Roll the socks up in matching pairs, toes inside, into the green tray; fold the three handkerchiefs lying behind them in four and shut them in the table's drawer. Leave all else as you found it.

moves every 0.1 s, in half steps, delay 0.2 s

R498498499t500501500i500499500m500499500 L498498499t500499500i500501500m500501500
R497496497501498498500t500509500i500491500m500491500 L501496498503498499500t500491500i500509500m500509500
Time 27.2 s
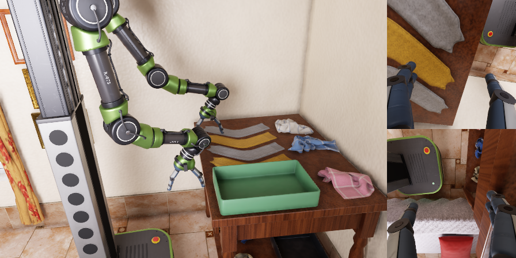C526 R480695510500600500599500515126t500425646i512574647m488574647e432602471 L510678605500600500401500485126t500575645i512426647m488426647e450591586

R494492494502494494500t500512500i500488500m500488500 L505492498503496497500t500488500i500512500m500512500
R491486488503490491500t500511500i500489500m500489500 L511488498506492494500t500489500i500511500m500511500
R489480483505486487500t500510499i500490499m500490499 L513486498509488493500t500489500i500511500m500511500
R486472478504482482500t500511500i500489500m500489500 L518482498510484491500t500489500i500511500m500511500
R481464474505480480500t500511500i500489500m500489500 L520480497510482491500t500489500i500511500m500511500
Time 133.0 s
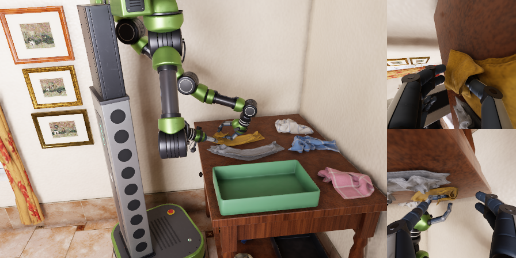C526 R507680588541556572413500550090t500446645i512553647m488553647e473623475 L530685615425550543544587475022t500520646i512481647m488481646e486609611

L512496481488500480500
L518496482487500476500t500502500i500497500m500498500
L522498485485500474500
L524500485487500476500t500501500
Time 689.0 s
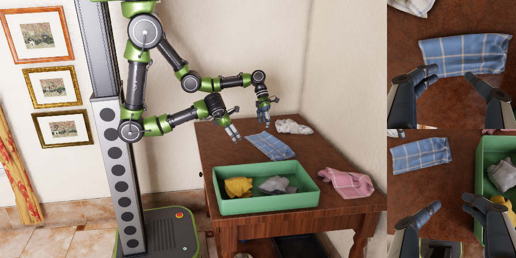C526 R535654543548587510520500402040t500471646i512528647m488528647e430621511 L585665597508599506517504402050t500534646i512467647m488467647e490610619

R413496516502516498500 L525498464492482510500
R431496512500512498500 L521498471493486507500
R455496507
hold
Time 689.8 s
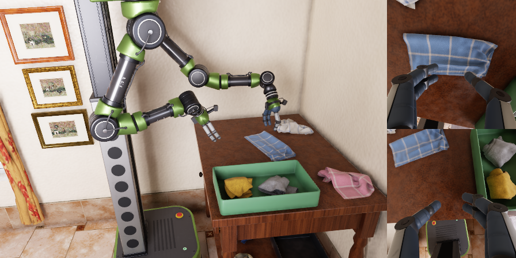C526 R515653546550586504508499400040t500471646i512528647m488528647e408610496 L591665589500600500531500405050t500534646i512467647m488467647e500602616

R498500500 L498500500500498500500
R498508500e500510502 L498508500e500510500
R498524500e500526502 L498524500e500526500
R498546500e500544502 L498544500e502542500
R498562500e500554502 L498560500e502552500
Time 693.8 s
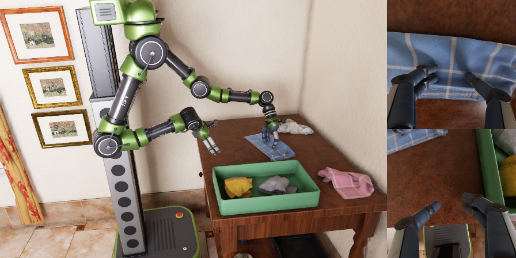C526 R515670546550586504509499400040t500471646i512528647m488528647e408628496 L592692590500600500532500405050t500534646i512467646m488467646e503617616

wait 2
Lt500496499i500503500m500503500
L496504501t500485496i500511498m500511498
Lt500476493i500518496m500518496
Lt500477493i500519496m500519496
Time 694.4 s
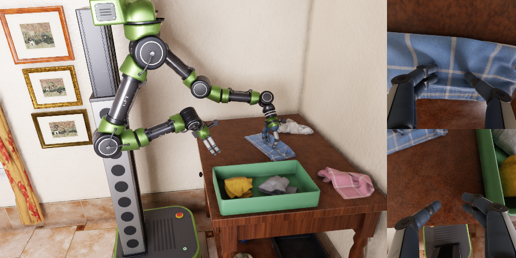C526 R515670546550586504509499400040t500471646i512528647m488528647e408628496 L592692590500600500532500405047t500532645i512468646m488467646e503617616

L496502501i500514497m500514497
Lt500496501i500506500m500507500
L498502500t500503504i500501502m500501502
L498502500t500505504i500498502m500498502
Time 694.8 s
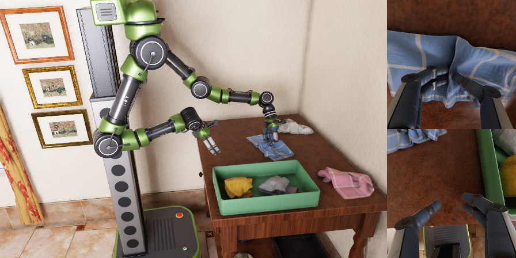C526 R515670546550586504509499400040t500471646i512528647m488528647e408628496 L592693590500600500532500405004t500508638i512487642m488487642e503617616

L498506500t500504503i500498502m500498502
Lt500504502i500497502m500497502
Lt500504502
Li500496502m500496502
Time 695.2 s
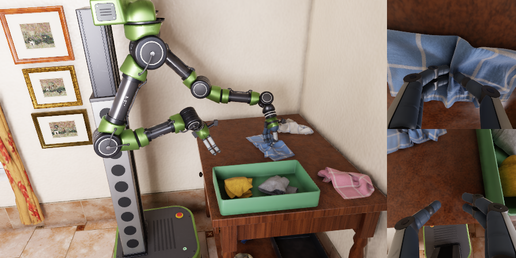C526 R515670546550586504509499400040t500471646i512528647m488528647e408628496 L592692590500600500532500405007t500512642i512487644m488487644e503617616

L498506502t500504502i500496502m500496502
Lt500508502i500493502m500493502
L496506503t500511502i500489502m500489502
Lt500512502i500489502m500489502
L494506501t500511502i500489502m500489502
Lt500509502i500491502m500491502
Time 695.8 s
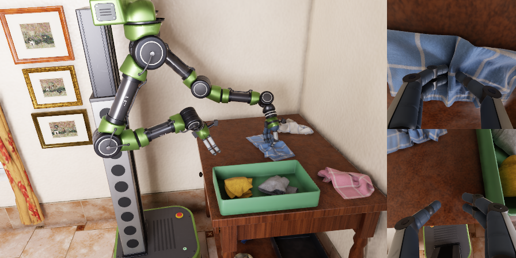C526 R515670546550586504509499400040t500471646i512528647m488528647e408628496 L592692590500600500532500405016t500517644i512484645m488484645e503617616

L494506501t500508502i500492502m500492502
Lt500507501i500493502m500493502
Lt500498499i500500501m500500501
Lt500489497i500508498m500507498
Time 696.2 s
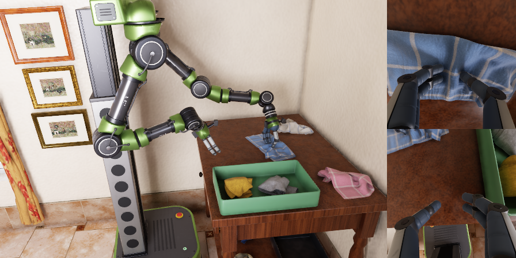C526 R515670546550586504509499400040t500471646i512528647m488528647e408628496 L592692590500600500532500405032t500525645i512476646m488476646e503617616

Lt500480493i500514496m500514496
L496504501t500477491i500518494m500518494
Lt500479490i500517494m500518494
L498500500t500490496i500510497m500511497
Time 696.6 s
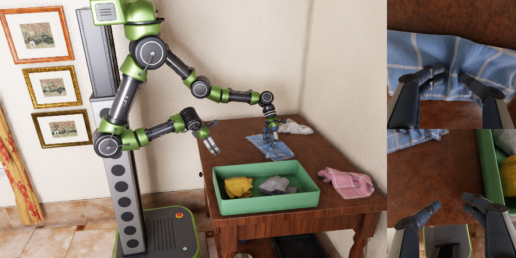C526 R515670546550586504509499400040t500471646i512528647m488528647e408628496 L592692591500600500532500405018t500517643i512482645m488481645e503617616

L498502500t500499502i500503501m500504501
L498504500t500504504i500500502m500500502
L498506500t500505504i500498502m500498502
Lt500505504i500498502
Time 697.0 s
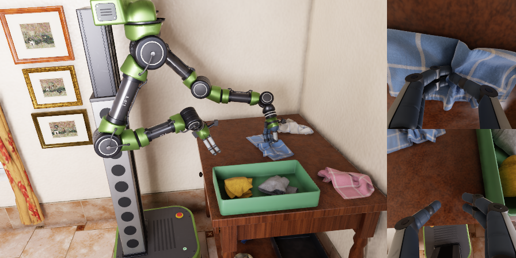C526 R515670546550586504509499400040t500471646i512528647m488528647e408628496 L592693590500600500532500405000t500504638i512491642m488492642e503617616

Lt500505503i500497502m500496502
Lt500504502i500496502
L496506501t500505502i500496502m500496502
Lt500507503i500494503m500494503
Lt500509503i500492503m500492503
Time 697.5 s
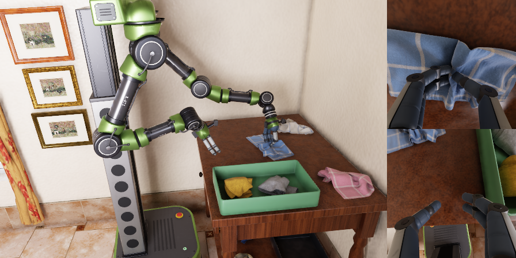C526 R515670546550586504509499400040t500471646i512528647m488528647e408628496 L592692590500600500532500405001t500509642i512491644m488491644e503617616

L496506503t500509503
L495506503t500508502i500492502m500492502
Lt500508502i500492502m500492502
L494506501t500501501i500499501m500499501
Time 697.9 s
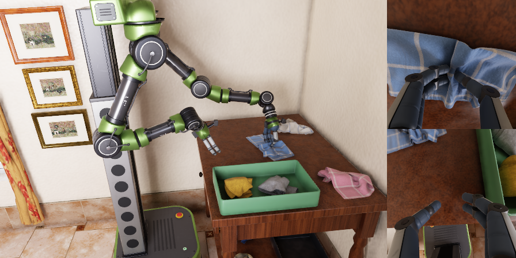C526 R515670546550586504509499400040t500471646i512528647m488528647e408628496 L592692590500600500532500405010t500514644i512487645m488487645e503617616

Lt500494498i500505499m500505499
L496506501t500485495i500512497m500511497
Lt500480491i500516494m500516494
Lt500479489i500517493m500517493
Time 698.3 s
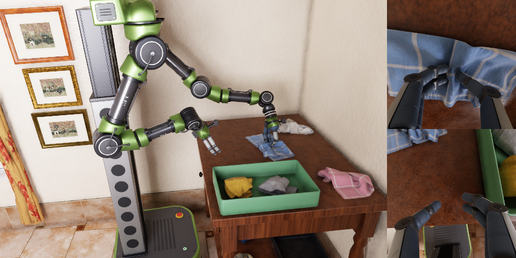C526 R515670546550586504509499400040t500471646i512528647m488528647e408628496 L592692590500600500532500405009t500514643i512487645m488487645e503617616

Lt500485493i500513495m500513495
L496502501t500489495i500510496m500509496
L496504501t500492497i500508498m500507498
Lt500495499i500505499m500505499
Lt500498500i500503500m500503500
Lt500499501i500502500m500501500
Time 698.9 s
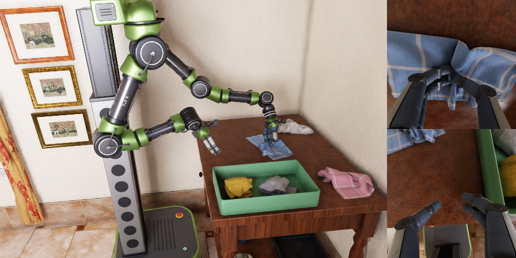C526 R515670546550586504509499400040t500471646i512528647m488528647e408628496 L592692591500600500532500405000t500506642i512493644m488493644e503617616

Lt500501501i500501500m500500501
Lt500497499i500503499m500503499
Lt500495498i500505499m500504499
Lt500488494i500511496m500510496
Lt500479487i500518491m500517491
Lt500477485i500520490m500519490
hold
hold
hold
L498504498
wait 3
L498496500
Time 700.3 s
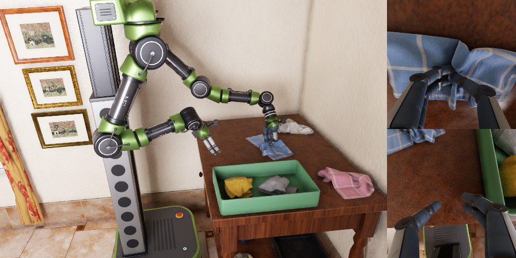C526 R515670546550586504509499400040t500471646i512528647m488528647e408628496 L592692591500600500532500405000t500506642i512494644m488495644e503617616

L496490501
L496482501
L496472501
L498460500
L498454500
L498450500
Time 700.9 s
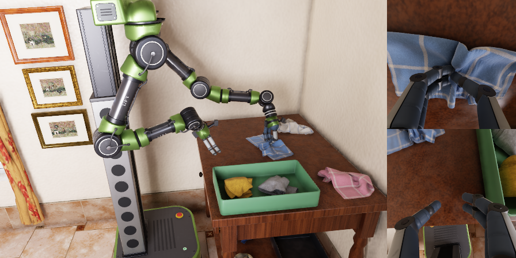C526 R515670546550586504509499400040t500471646i512528647m488528647e408628496 L592690591500600500532500405000t500506642i512494644m488495644e502618616

L498448500
L498446500
L498446500
L498444500
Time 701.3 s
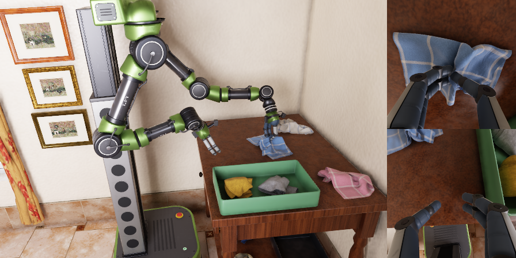C526 R515670546550586504509499400040t500471646i512528647m488528647e408628496 L592683590500600500532500405000t500506642i512494644m488495644e501619616

L498444500
L496444499
L494444499
L492444500
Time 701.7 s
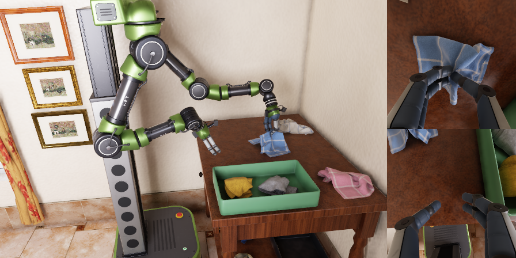C526 R515670546550586504509499400040t500471646i512528647m488528647e408628496 L592675590500600500532500405000t500506642i512494644m488495644e500619616

L492444500
L490446500
L489448498
L487452499501500496500
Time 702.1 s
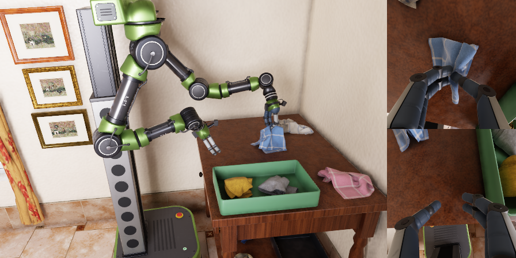C526 R515670546550586504509499400040t500471646i512528647m488528647e408628496 L591667590500600500532500405000t500506642i512494644m488495644e500620616

L485454499502500491500
L479458498503502487500
L475460497505500483500
L473462495506500480500
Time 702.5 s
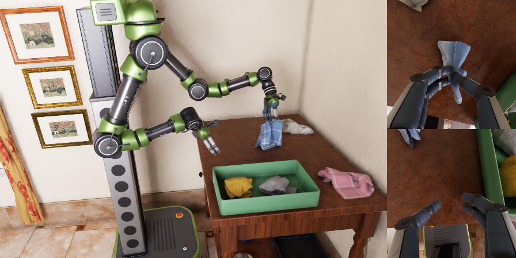C526 R515670546550586504509499400040t500471646i512528647m488528647e408628496 L590659590502600500532500405000t500506642i512494644m488495644e499620616

L469466496507500482500
L471470496507500482500
L471476496505500485500
L475480497504500489500
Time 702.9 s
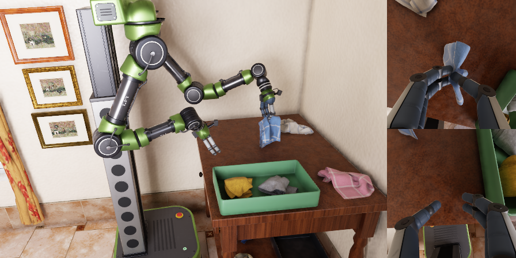C526 R515670546550586504509499400040t500471646i512528647m488528647e408628496 L586653590511599503532500405000t500506642i512494644m488495644e493625615

L479484498504500491500
L485490499
hold
hold
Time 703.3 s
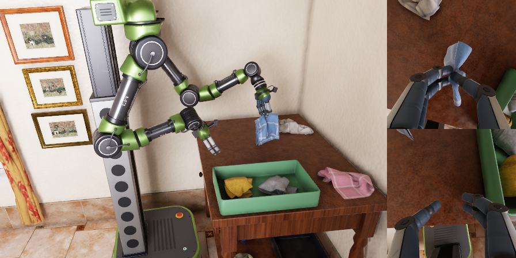C526 R515670546550586504509499400040t500471646i512528647m488528647e408628496 L583650589518598506532500405000t500506642i512494644m488495644e488628615

hold
hold
hold
hold
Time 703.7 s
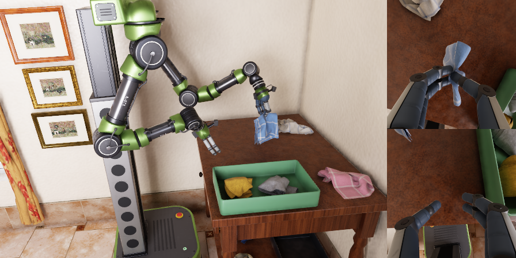C526 R515670546550586504509499400040t500471646i512528647m488528647e408628496 L582649589519598507532500405000t500506642i512494644m488495644e487629615

hold
hold
hold
hold
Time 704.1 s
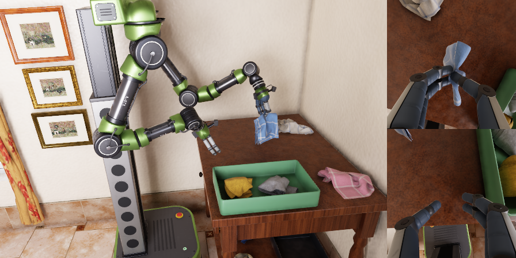C526 R515670546550586504509499400040t500471646i512528647m488528647e408628496 L582649589519598507532500405000t500506642i512494644m488495644e487629615

hold
hold
hold
B497500500
B485500500
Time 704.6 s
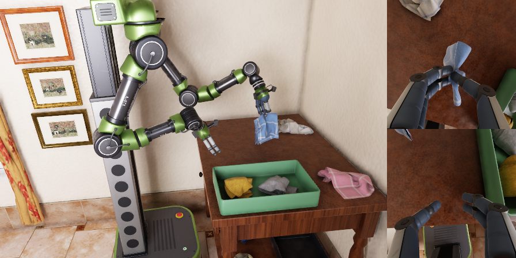C526 R515670546550586504509499400040t500471646i512528647m488528647e408628496 L582649589519598507532500405000t500506642i512494644m488495644e487629615

B469500500
L490494500500500498500 B454500500
B447500500
B448500500
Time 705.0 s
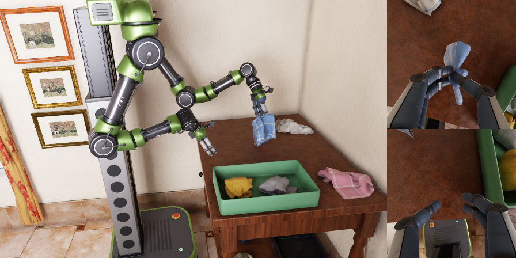C526 R509671545550587504509499400040t500471646i512528647m488528647e402628495 L575650588519598507532500405000t500506642i512494644m488495644e481629614

B457500500
B473500500
hold
R511504504500500502500
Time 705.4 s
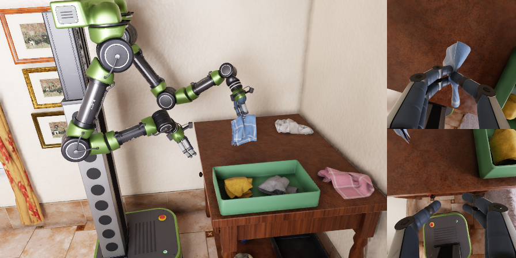C526 R486670541551586504509499400040t500471646i512528647m488528647e382628492 L552648585520598507532500405000t500506642i512494644m488495644e461629611

hold
hold
hold
hold
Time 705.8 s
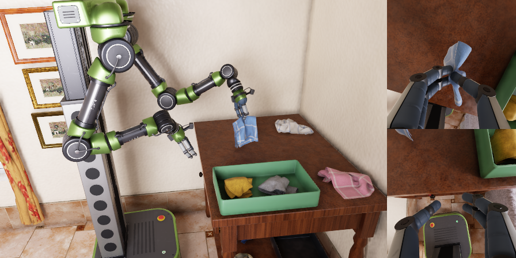C526 R488671542550587504509500400040t500471646i512528647m488528647e380628492 L555650585519598506532500405000t500506642i512494644m488495644e459629611

hold
hold
hold
R500500500
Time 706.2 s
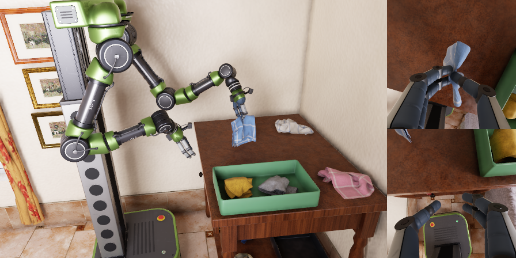C526 R486670542550586504509500400040t500471646i512528647m488528647e379628491 L553649585520598506532500405000t500506642i512494644m488495644e458629611

hold
hold
hold
hold
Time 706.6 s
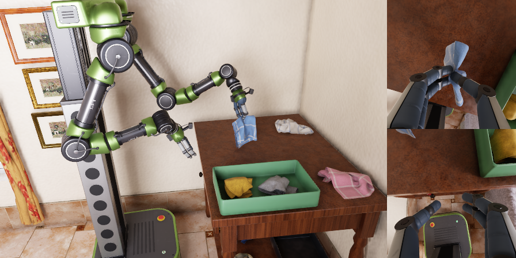C526 R487670542550586504509500400040t500471646i512528647m488528647e379628492 L553649585520598506532500405000t500506642i512494644m488495644e458629611

hold
hold
R495502507500500498500t500498500i500502500m500502500
R491506514
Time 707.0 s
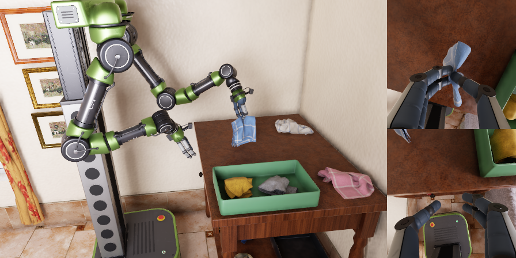C526 R487670542550586504509500400040t500471646i512528647m488528647e379628492 L553649585520598506532500405000t500506642i512494644m488495644e458629611

R485512526501500496500
R482518532501502494500
R479522539500502492500
R478526543500502492500
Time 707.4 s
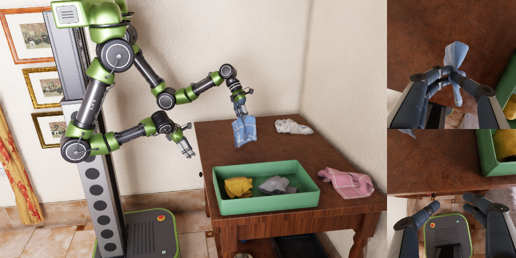C526 R486671544551586504508500400043t500469646i512530647m488530647e380628489 L553649585520598506532500405000t500506642i512494644m488495644e458629611

R478528543502502491500
R478532543502502491500
R480534541502502491500
R482536541502500489500
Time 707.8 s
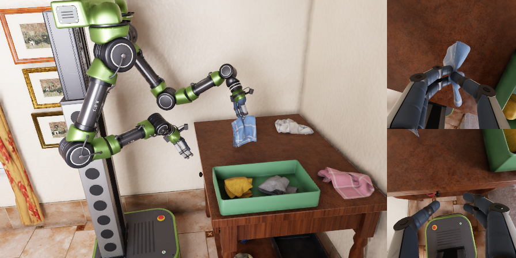C526 R483676550555584503507500400044t500469646i512530647m488530647e385627478 L553649585520598506532500405000t500506642i512494644m488495644e458629611

R483536538502500489500
R485538538501500487500
R485540536501500487500
R485544534501500485500
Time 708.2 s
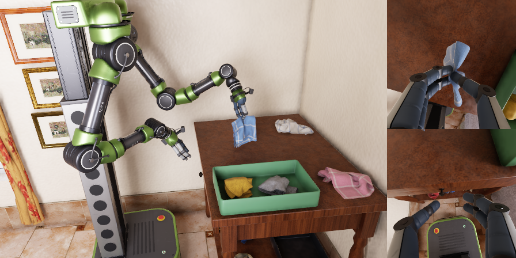C526 R480681556559581504506500400044t500469646i512530647m488530647e394627470 L553649585520598506532500405000t500506642i512494644m488495644e458629611

R486546531501500485500
R488548531501500485500
R488546529501500487500
R489544527502500489500
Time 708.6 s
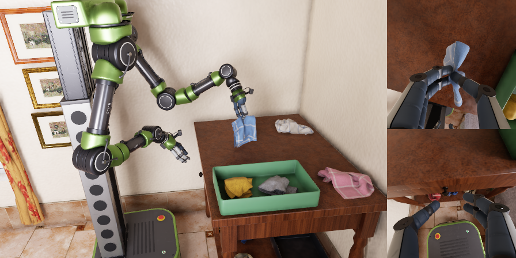C526 R479688561565576504506500400044t500469646i512530647m488530647e403629467 L553649585520598506532500405000t500506642i512494644m488495644e458629611

R492540520500500490500
R493532516500500492500
hold
R495510505
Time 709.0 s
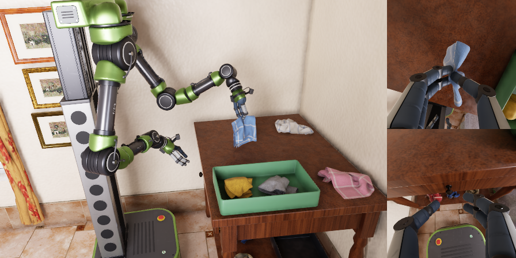C526 R478695565569572504506500400044t500469646i512530647m488530647e410631467 L553649585520598506532500405000t500506642i512494644m488495644e458629611

hold
hold
R498500500
hold
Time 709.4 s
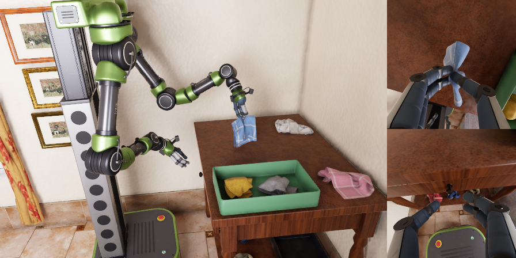C526 R478697565571571504506500400044t500469646i512530647m488530647e412632468 L553649585520598506532500405000t500506642i512494644m488495644e458629611

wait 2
R500504502500498500500
R504510501500496500500
R509516502500492502500
R511520502500490502500
R513524501500488502500
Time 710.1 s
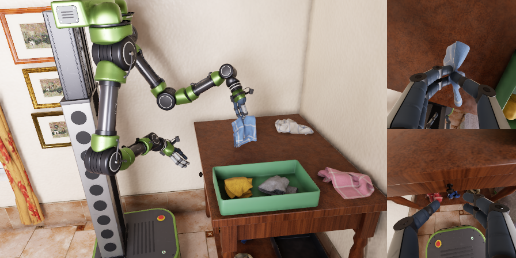C526 R478698566570571505507500400044t500469646i512530647m488530647e412632468 L553649585520598506532500405000t500506642i512494644m488495644e458629611

R513526501500488502500
R515526501498488502500
R515524501500488502500
R515526501498488502500
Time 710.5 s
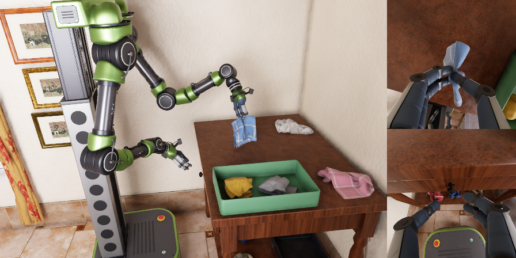C526 R480702566569572509513500401044t500469646i512530647m488530647e408632471 L553649585520598506532500405000t500506642i512494644m488495644e458629611

R515524501500488502500
R513522501500488502500
R511516502500490500500
R507510503
